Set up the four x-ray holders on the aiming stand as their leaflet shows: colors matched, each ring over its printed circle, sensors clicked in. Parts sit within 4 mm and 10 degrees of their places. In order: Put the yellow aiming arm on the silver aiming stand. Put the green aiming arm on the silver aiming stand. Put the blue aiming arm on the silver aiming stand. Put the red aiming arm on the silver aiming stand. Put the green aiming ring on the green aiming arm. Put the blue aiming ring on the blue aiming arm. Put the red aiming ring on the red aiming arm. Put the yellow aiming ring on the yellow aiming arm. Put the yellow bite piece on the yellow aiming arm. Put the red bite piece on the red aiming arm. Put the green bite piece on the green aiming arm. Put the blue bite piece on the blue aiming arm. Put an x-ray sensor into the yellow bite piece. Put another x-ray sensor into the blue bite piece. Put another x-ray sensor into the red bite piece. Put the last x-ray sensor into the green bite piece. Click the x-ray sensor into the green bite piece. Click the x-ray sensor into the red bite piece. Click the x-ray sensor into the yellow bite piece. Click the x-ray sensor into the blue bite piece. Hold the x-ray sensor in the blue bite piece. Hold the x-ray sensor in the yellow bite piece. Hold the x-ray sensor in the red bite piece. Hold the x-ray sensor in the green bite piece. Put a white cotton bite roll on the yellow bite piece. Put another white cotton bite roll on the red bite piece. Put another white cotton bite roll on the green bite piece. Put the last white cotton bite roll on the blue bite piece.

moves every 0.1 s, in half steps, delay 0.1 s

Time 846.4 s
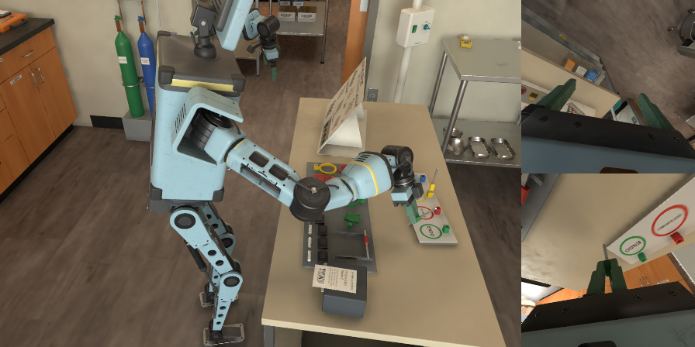C537 R616723488542587475551500586012e526681462 L503686681504597524473478594110e436642709

R605498521482438446500
R590500522489446453500
R570502519493456460500
R543504514497470473500
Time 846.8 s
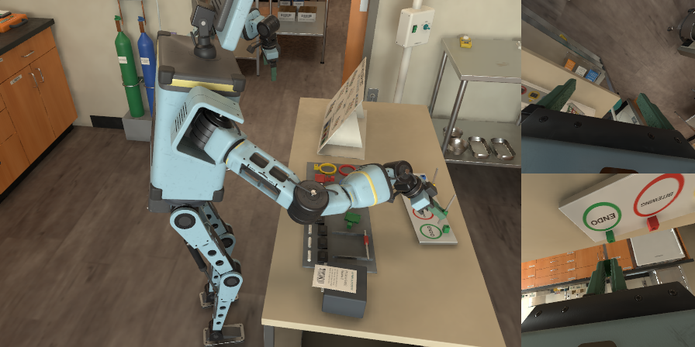C537 R638722492578562490512500599012e525684462 L503686681504597524473478594110e436642709

R522506509499484484500
R510506505500492492500
R504506502
hold
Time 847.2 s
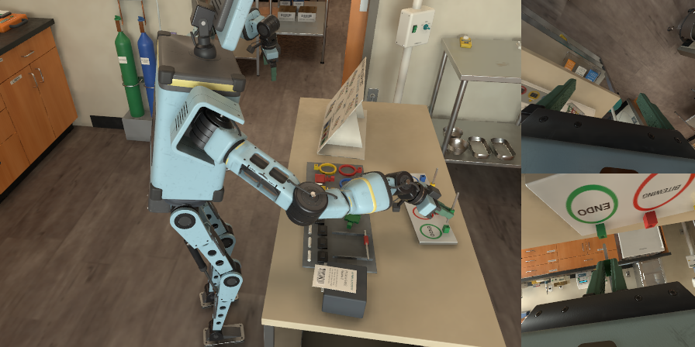C537 R642722493585553499501500600012e525686463 L503686681504597524473478594110e436642709

hold
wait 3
R501506499501498499500
R501512499502498496500
R501514499502498496500
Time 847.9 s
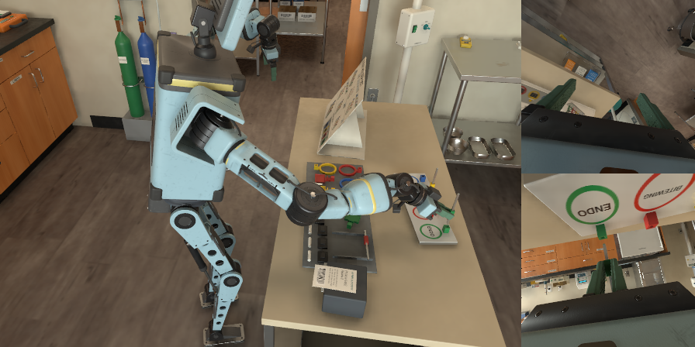C537 R643723493585552500501500600012e525686463 L503686681504597524473478594110e436642709

R501514499
R500518500501498499500
R501522501
R501524501
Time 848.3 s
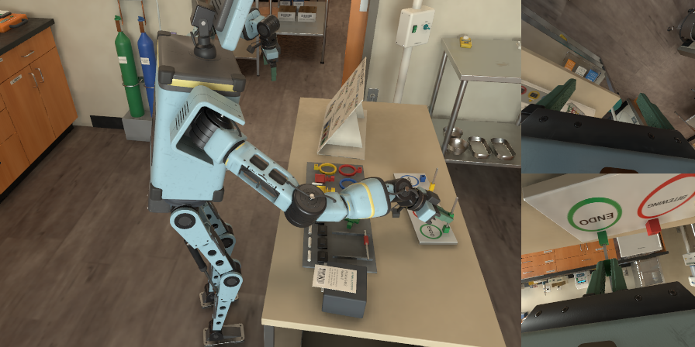C537 R643727493586551501499499600012e524688463 L503686681504597524473478594110e436642709

R500524500
R500518500
R500512500
hold
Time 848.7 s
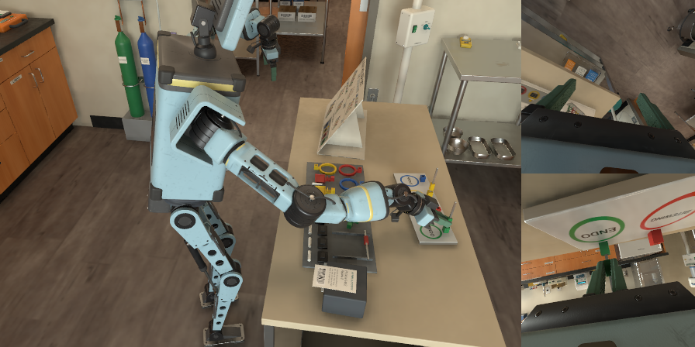C537 R643731493586551501499499600012e524690465 L503686681504597524473478594110e436642709

hold
hold
R500502500500500500518
hold
hold
